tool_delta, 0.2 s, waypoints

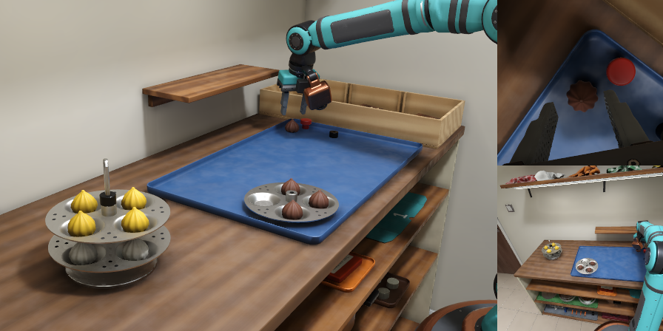R 146 420 1587, -7 97 23, 96 0 29, 50. Camera 492, 1 35 94, 100 -3 0

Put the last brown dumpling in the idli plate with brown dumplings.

R493500520500500500497
